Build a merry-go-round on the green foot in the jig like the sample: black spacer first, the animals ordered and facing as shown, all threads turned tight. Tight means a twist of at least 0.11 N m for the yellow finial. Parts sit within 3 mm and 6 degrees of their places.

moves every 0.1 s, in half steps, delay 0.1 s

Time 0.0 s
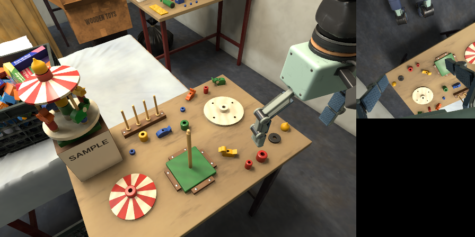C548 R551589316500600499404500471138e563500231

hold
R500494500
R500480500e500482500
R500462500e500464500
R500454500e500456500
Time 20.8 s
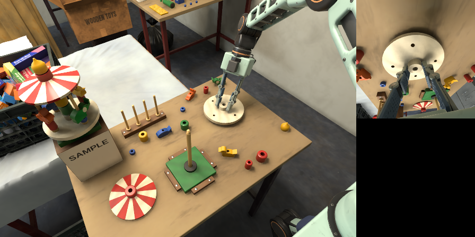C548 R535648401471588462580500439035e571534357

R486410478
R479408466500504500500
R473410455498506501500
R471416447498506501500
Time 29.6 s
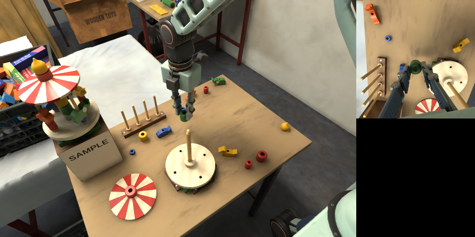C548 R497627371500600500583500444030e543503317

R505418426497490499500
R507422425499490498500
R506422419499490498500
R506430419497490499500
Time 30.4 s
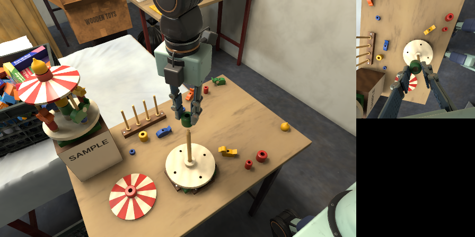C548 R500599340501600500588499453030e562488293

R499504487
R500502496500500500500
hold
hold
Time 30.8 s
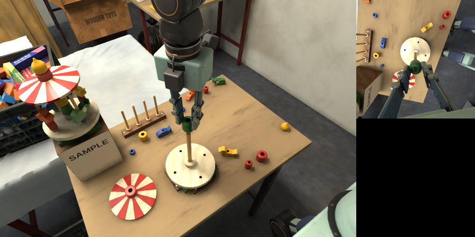C548 R500599338501600499588499453030e562488292

R498512501
R499526498
R499534498
R500536500
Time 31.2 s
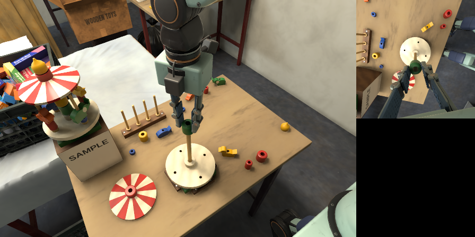C548 R500604338501600499588499453030e561489293

R498546501
R500558500
R500568500
R500574500
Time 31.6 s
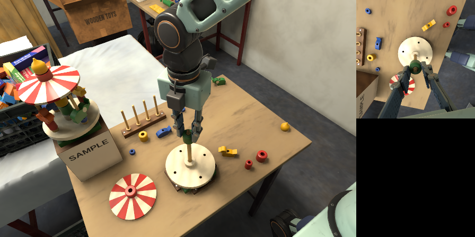C548 R500616338501600499588499453030e555491298

R500578500
R500576500
R500568500e461522521
R500556500
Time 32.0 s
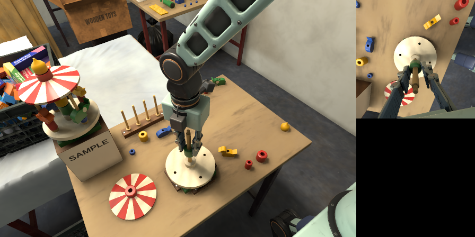C548 R500632338501600499588499453030e547496304

R500540500
R501526502
R500512500
R500506500501500502514
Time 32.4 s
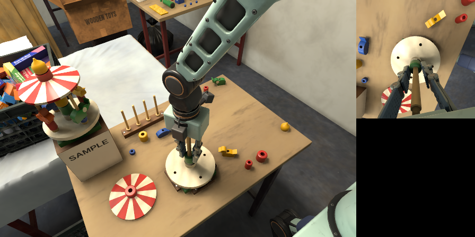C548 R500639338501600499588499453030e543499306

R500502500
R500500500500500500500
R500500500
hold
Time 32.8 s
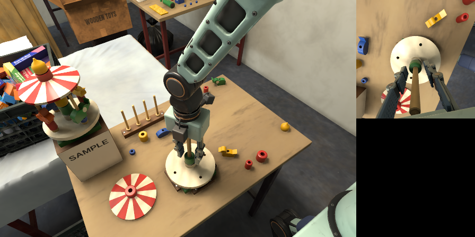C548 R500639338500600499588499453044e543499306

hold
R500484500
R501470502
R502470508
R502478520
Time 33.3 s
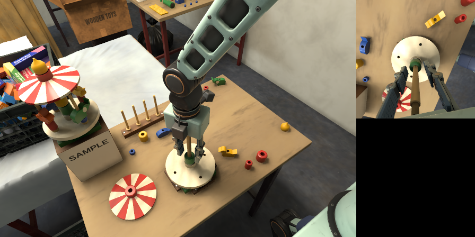C548 R500635338500600500588500453044e546497305

R498488542499498498500
R489496563499496498508
R466506576500494500500
R442512578500490500500
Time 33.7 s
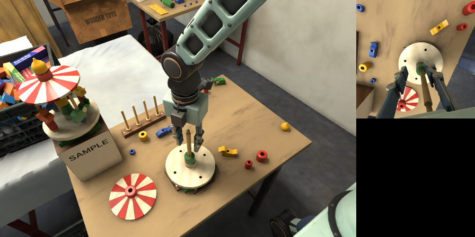C548 R498633348501600499589499455051e544500311

R424518569500488500500
R410522561503488501500
R403524551503488501500e439564534
R405526543501488502500e440568528
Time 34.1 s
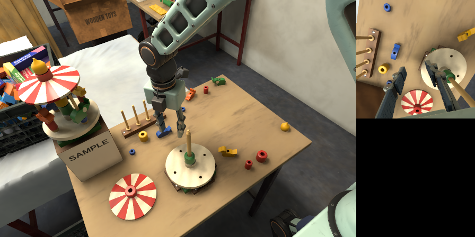C548 R481637363501600499593498463052e532513321

R408526537501490502500
R416526530501494502500
R434520518501496502500
R455516509
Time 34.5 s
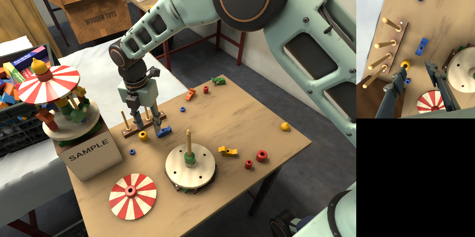C548 R462643370502600498595498469052e521528326

R479508503
R494502501
hold
R500500500
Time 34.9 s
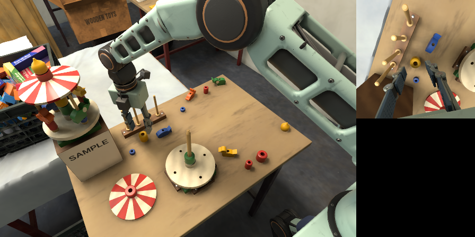C548 R458644371501600499595499469052e519531326

R500502500
R500516500501500502500
R500530500
R500538500
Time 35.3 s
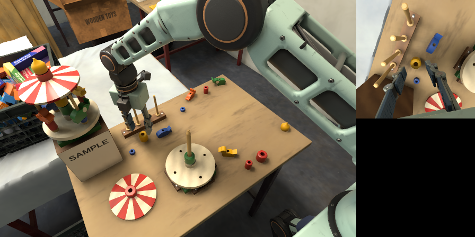C548 R458647371500600499595500469052e519532327

R500536500
R500526500
R500516500500500500470
R500508500
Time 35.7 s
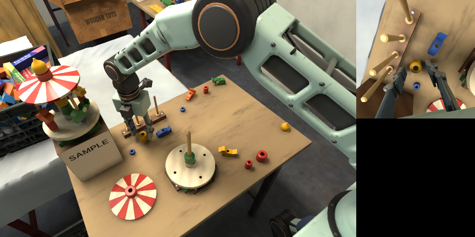C548 R458653371500600499595499469049e518535328

R500504500
hold
hold
R502486499
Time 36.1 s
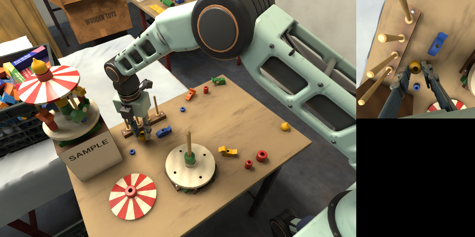C548 R458654371500600499595499469031e518535328

R504468498
R513446491
R525432479
R536422471
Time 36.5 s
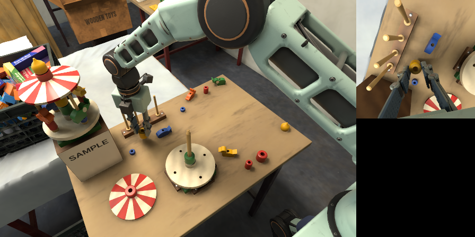C548 R462641368500600500595500469031e522526325

R546420463
R553420459
R555424456
R554426454
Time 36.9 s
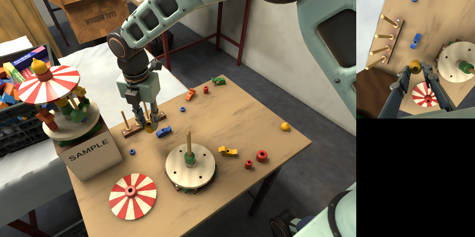C548 R473624359499600500595500469031e533510317

R556428453e552438446
R560430451e556442444
R562432450
R562434450
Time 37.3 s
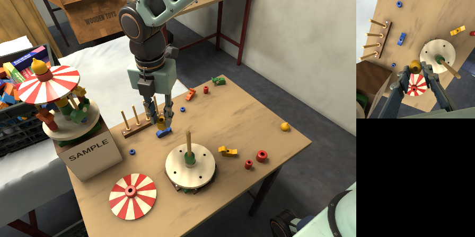C548 R485611350500600500595501469031e547497305

R562438450
R557448455
R549462461
R536480471
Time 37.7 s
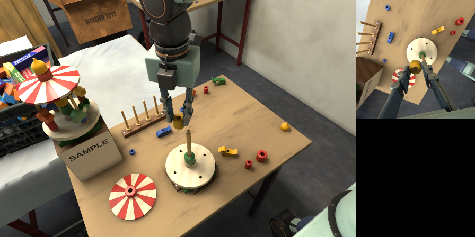C548 R498599340500600500595500469031e561489294

R522496481
R510504492
hold
R500500500
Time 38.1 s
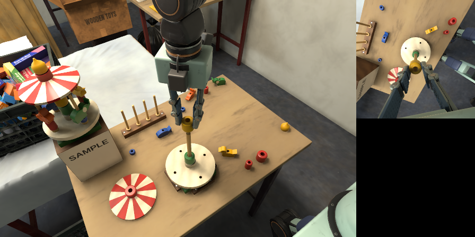C548 R500599338500600499595499469031e563488292

hold
R499502498
R500512500
R500524500
R500532500
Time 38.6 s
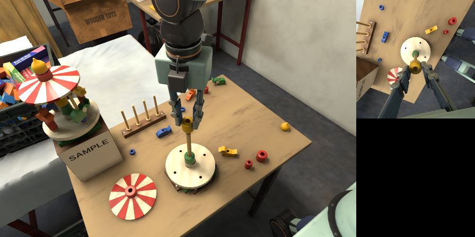C548 R500602338500600499595499469031e562488293

R500538500
R500546500
R500560500
R498570501
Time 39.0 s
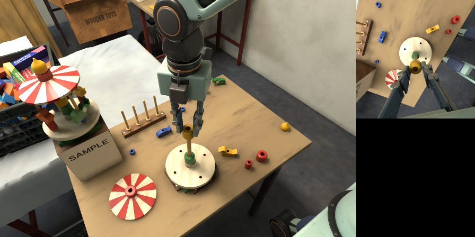C548 R500610338500600499595499469031e558490297

R500574500
R500570500
R500558500
R500540500
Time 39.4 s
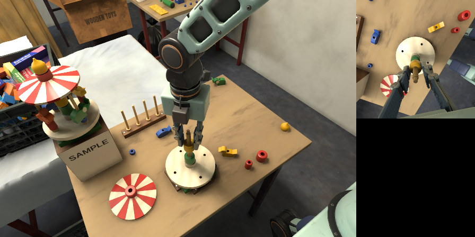C548 R500626338501600499595499469031e550494303

R500524500
R500514500
R500508500500500500513
hold
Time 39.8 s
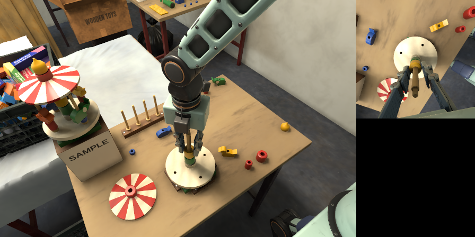C548 R500631338500600499595499469031e548495304

hold
hold
hold
hold
R500486500
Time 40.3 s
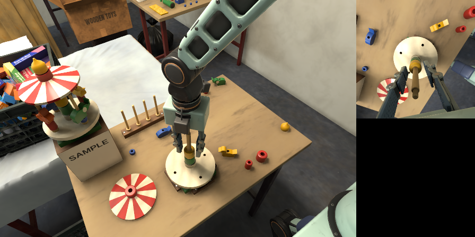C548 R500631338500600499595499469044e548495304

R500472500
R503468505
R509476513
R524488528
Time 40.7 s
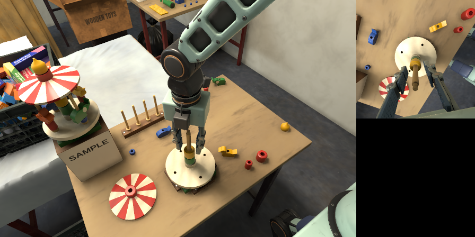C548 R501626339500600499595499469044e552494302

R543498540498502501508
R565510539494502501500
R584518531492500502500
R595526518490500503500
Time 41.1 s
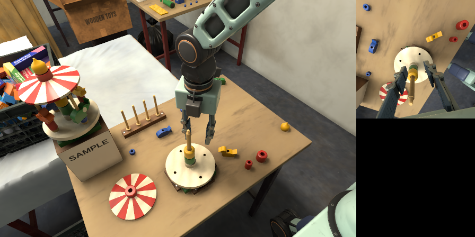C548 R514627347499600495595499469052e557493306

R597530506490500503500
R598532499489500504500
R596532495488500502500e525502520
R595534493491500500500
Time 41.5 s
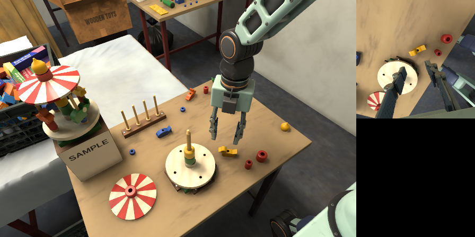C548 R532632347496599488595500468052e564493311

R592536493494500501500
R587534493496500500500
R578532496
R554526495
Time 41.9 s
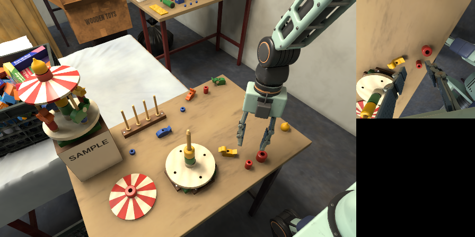C548 R551640346494598483595500468052e570495316

R537520496
R518510499
hold
R500500500
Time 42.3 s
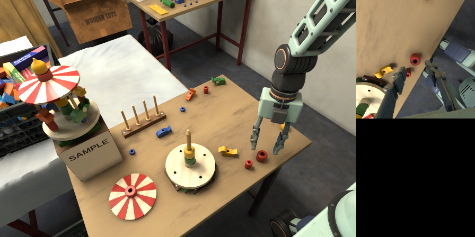C548 R558643346495598483595500469052e571496319

hold
R500502500
R500516500498500501500
R499530498498498501500
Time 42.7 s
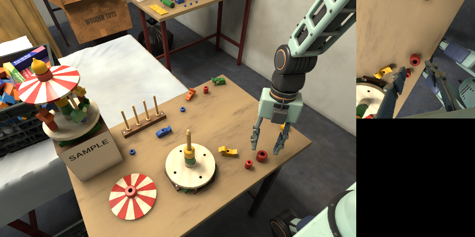C548 R558646345495598483595499469052e571496320

R500536500
R500534500e506520536
R500526500e511516528
R500516500500500500470e510510518
